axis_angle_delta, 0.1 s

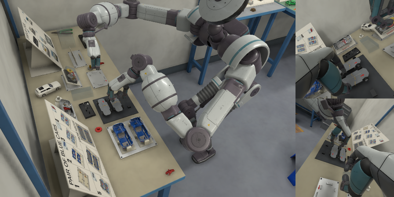R 758 -229 140, 0 1 -100, 24 97 1, 1, tips 24 43 134, 27 74 136, 9 54 93. L 719 -9 80, 3 -4 -100, -100 -2 -3, 23, tips 21 -26 154, 23 -84 155, 9 -54 93. Base. Camera 1028 878 998, -35 -62 -70, -90 44 5

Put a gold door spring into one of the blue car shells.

right position: 0.1 -1.0 0.2; rotation: -0.92 -0.25 0.29 0.7; gripper: 0.1; thumb: 0.0 -0.1 0.0; index: 0.0 -0.1 0.0; middle: 0.0 0.0 0.0
left position: 0.0 -0.6 -0.7; rotation: -0.67 -0.74 -0.04 0.4; gripper: 2.2; thumb: 0.0 -0.2 -0.1; index: 0.1 0.4 -0.1; middle: 0.0 0.0 -0.1
base: 0.0 0.0 0.0
